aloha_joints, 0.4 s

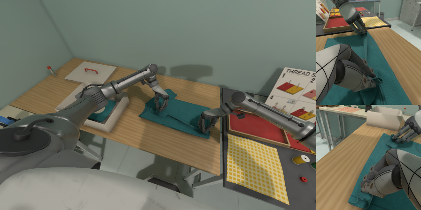R joints 50 49 -62 98 110 -68 -36, 492 -135 38, -47 0 -88, 0 100 0, 0, tips 17 44 135, 24 51 135, 9 57 136, -11 52 132. L joints 45 36 -41 80 102 -91 -39, 551 152 43, -53 0 -85, 0 100 0, 0, tips 17 -44 136, 26 -58 136, 6 -57 136, -11 -51 131. Torso joints 743. Base. Head 18 52. Camera 128 23 654, 58 19 -79, 31 -95 0
[0.777, 0.624, -0.720, 1.393, 1.780, -1.589, -0.684, 0.00, 0.017, -0.044, 0.136, 0.026, -0.058, 0.136, 0.006, -0.057, 0.136, -0.011, -0.051, 0.131, 0.864, 0.847, -1.086, 1.714, 1.925, -1.191, -0.624, 0.00, 0.017, 0.044, 0.135, 0.024, 0.051, 0.135, 0.009, 0.057, 0.136, -0.011, 0.052, 0.132, 0.743, 0.000, 0.000, 0.000, 0.313, 0.906]

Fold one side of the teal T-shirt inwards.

[0.779, 0.637, -0.712, 1.421, 1.789, -1.595, -0.662, 0.00, 0.024, -0.091, 0.109, 0.019, -0.032, 0.123, 0.005, -0.042, 0.128, -0.011, -0.052, 0.131, 0.865, 0.850, -1.079, 1.716, 1.940, -1.201, -0.622, 0.00, 0.024, 0.090, 0.109, 0.019, 0.031, 0.123, 0.005, 0.041, 0.128, -0.011, 0.051, 0.132, 0.743, 0.000, 0.000, 0.000, 0.313, 0.906]
